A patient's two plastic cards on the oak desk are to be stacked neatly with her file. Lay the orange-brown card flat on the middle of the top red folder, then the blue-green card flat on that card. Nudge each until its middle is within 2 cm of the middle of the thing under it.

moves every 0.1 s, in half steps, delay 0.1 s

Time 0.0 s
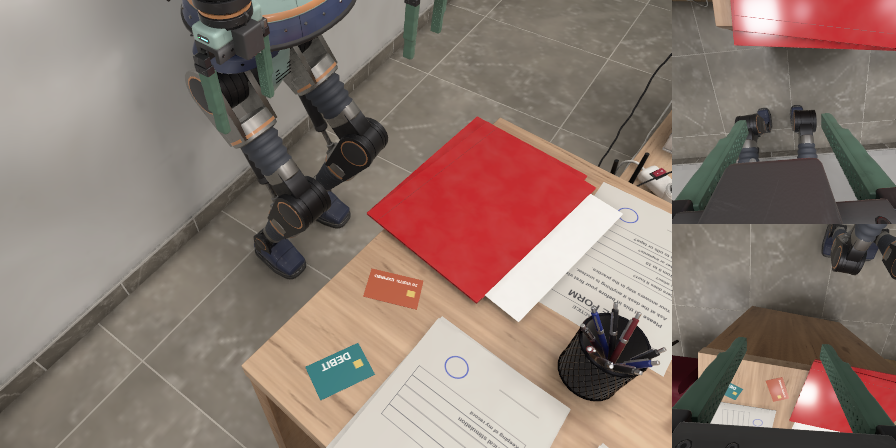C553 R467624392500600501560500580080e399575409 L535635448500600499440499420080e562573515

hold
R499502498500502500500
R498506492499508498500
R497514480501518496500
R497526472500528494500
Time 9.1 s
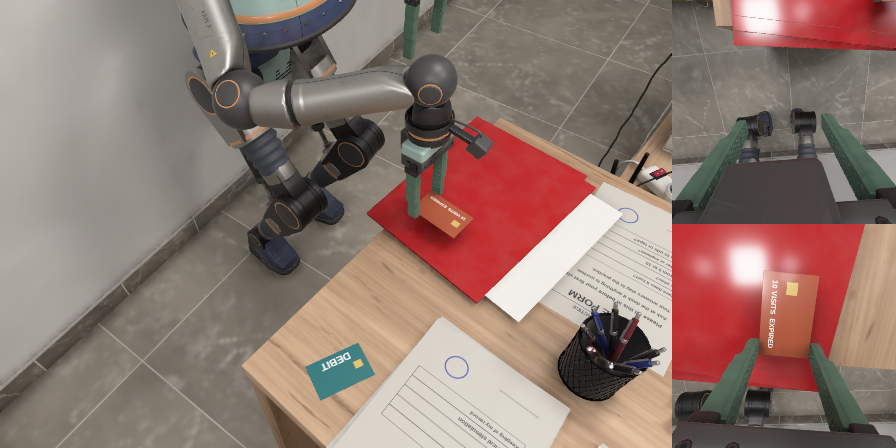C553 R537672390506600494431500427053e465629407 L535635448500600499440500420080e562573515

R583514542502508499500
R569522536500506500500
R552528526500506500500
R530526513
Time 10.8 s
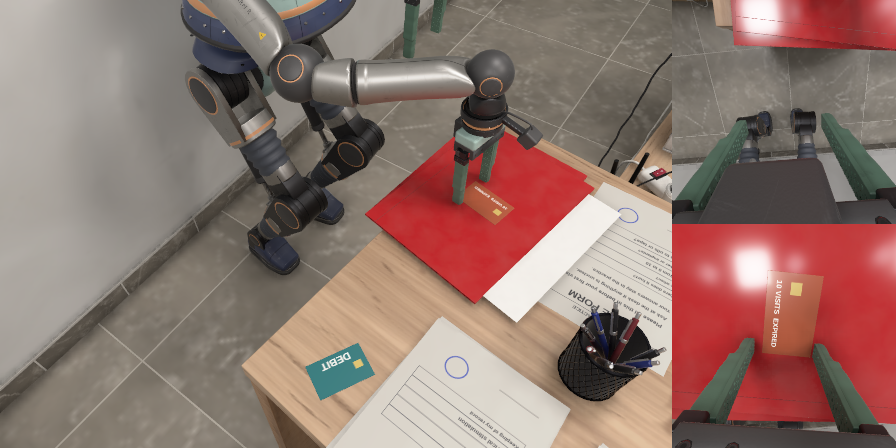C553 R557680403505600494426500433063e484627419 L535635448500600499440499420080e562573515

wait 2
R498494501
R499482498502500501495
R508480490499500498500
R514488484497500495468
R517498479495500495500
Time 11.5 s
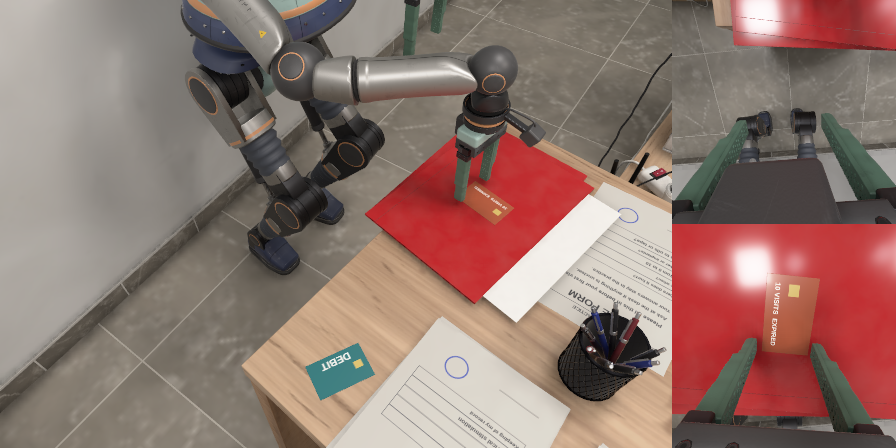C553 R558677402505600494426500433058e485626418 L535635448500600499440499420080e562573515

R515506479495500497500
R511510485497500497500
R506510490
R503514495
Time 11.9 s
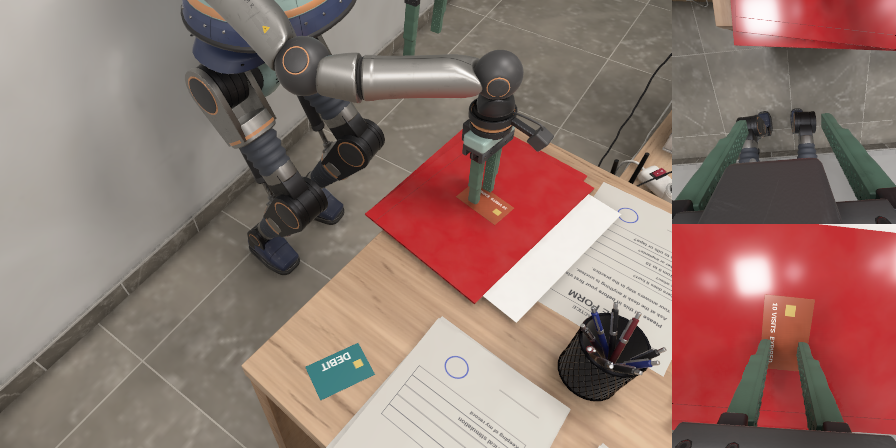C553 R561678398508599491426500433028e486624419 L535635448500600499440499420080e562573515

R502514499
R503510497
R507508494
R508508492
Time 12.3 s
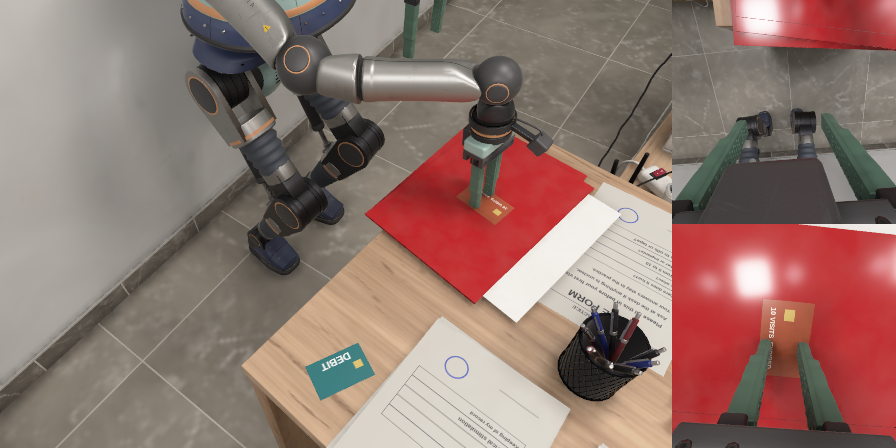C553 R561680397508599491426500433028e487624419 L535635448500600499440499420080e562573515

R506506490
R504492493
R501480496
R502480499
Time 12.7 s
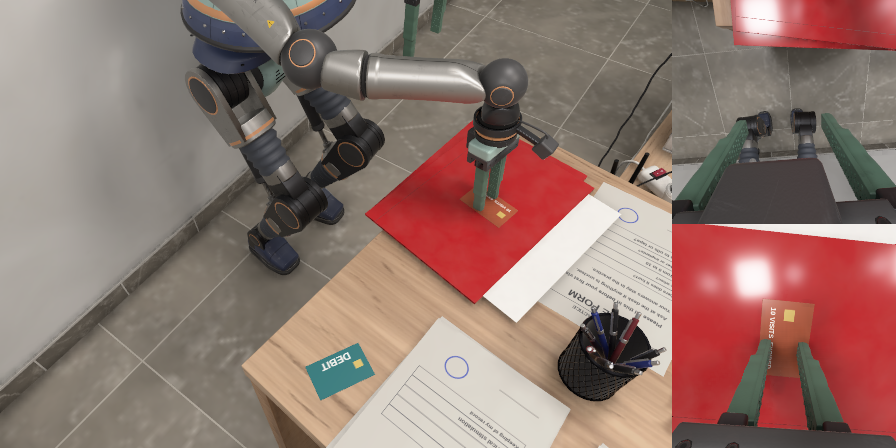C553 R563679395508599491426500433028e489622420 L535635448500600499440499420080e562573515

hold
hold
hold
R486488485498500499514
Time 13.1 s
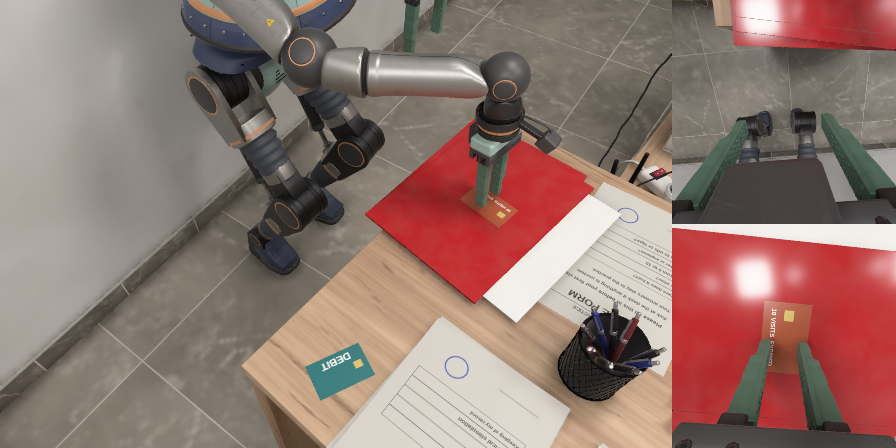C553 R563677395508599491426500433028e489621420 L535635448500600499440499420080e562573515

R473476468
R457476445497500497500e456508466
R445478430495500495500e440512460
R437484423494500493500e436514459
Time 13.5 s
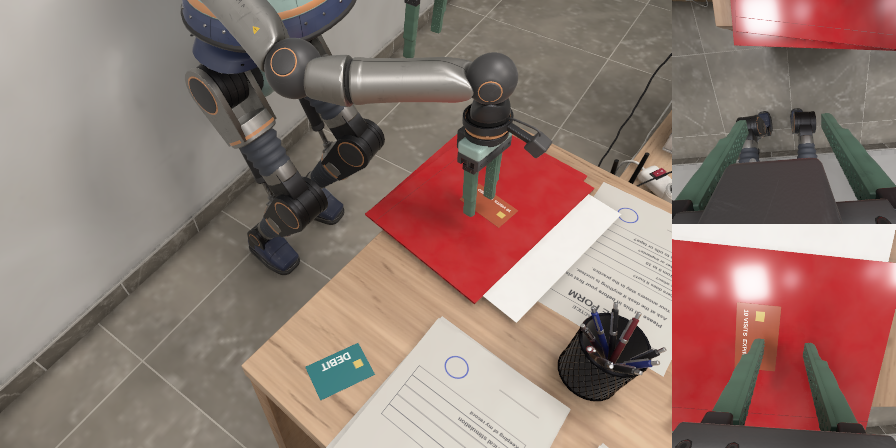C553 R556673387511599489426500433042e483622415 L535635448500600499440499420080e562573515

R437488423495500495500
R437490423495500495500
R437492423495500495500
R437494423493500496500
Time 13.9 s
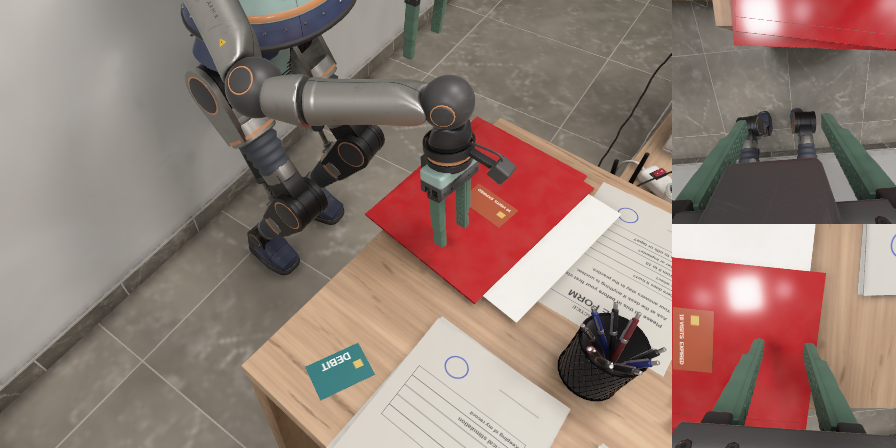C553 R541670370515598484426500433042e469624406 L535635448500600499440499420080e562573515

R436496422493500496500
R438496421494500493500
R436498422494500493500
R436502422495500495500
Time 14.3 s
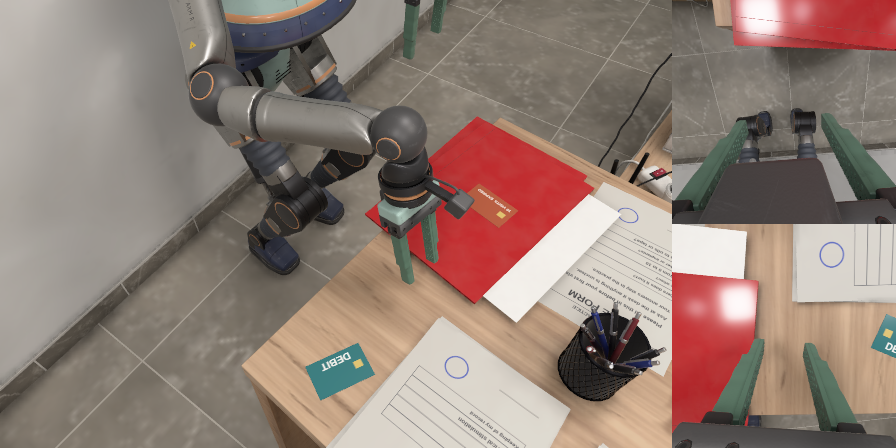C553 R527669352519596480426500432042e457623401 L535635448500600499440499420080e562573515

R437504423495500495500
R439506423494502493500
R436512422492502494500
R439520425493500496500
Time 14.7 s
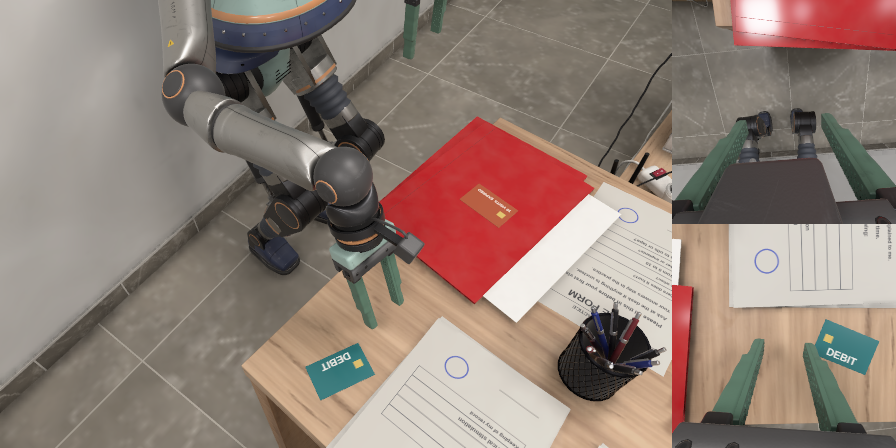C553 R513670335523594476426501433042e448621399 L535635448500600499440499420080e562573515

R442526428495500495500
R457530447495500495500
R475532469495500497500
R491522488
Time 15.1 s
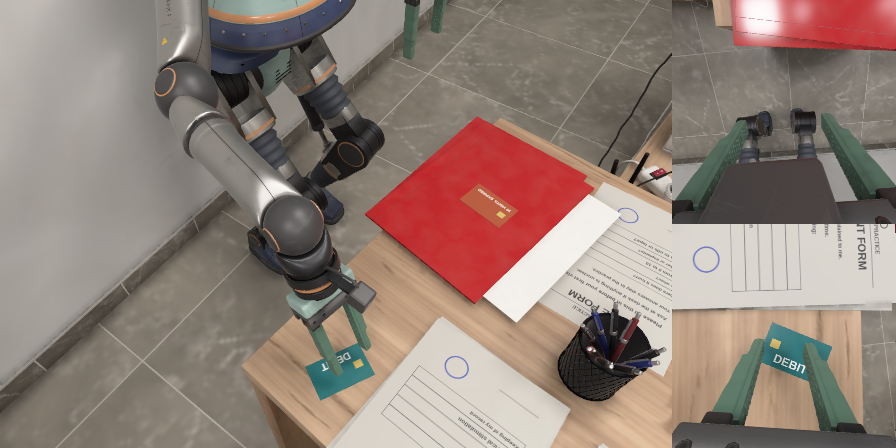C553 R502676322526592472426500433042e446619398 L535635448500600499440499420080e562573515

R499508496
hold
hold
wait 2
R500512500
